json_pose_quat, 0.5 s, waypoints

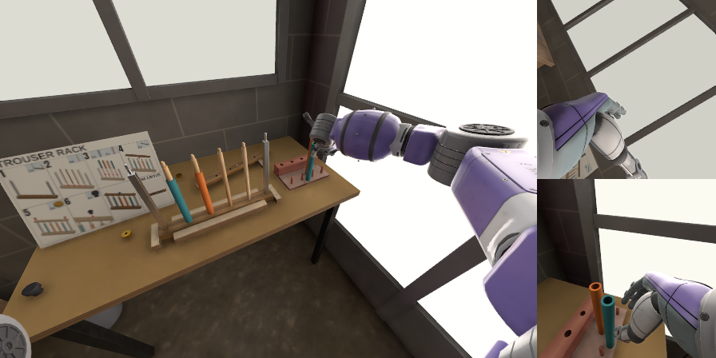R 620 -495 175, 47 0 -88, 0 -100 0, 40, tips 15 19 125, 24 74 125, 6 74 125, -10 40 66. L 563 216 589, 75 -65 9, -65 -76 0, 96, tips 15 12 123, 21 -106 124, 4 -106 125, -13 -107 122. Base. Head -27 40. Camera 164 -38 558, 68 -34 -65, -45 -89 0
{"right": {"position": [0.620, -0.495, 0.175], "rotation": [0.001, 0.970, 0.001, 0.244], "gripper": 0.040, "thumb": [0.015, 0.019, 0.125], "index": [0.024, 0.074, 0.125], "middle": [0.006, 0.074, 0.125], "ring": [-0.010, 0.040, 0.066]}, "left": {"position": [0.563, 0.216, 0.589], "rotation": [0.257, 0.632, -0.236, 0.692], "gripper": 0.096, "thumb": [0.015, 0.012, 0.123], "index": [0.021, -0.106, 0.124], "middle": [0.004, -0.106, 0.125], "ring": [-0.013, -0.107, 0.122]}, "base": [0.000, 0.000, 0.000], "head": [-0.467, 0.702]}

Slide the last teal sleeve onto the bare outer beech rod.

{"right": {"position": [0.644, -0.494, 0.150], "gripper": 0.029, "thumb": [0.015, 0.025, 0.124], "index": [0.023, 0.072, 0.125], "middle": [0.006, 0.071, 0.125], "ring": [-0.010, 0.040, 0.065]}}
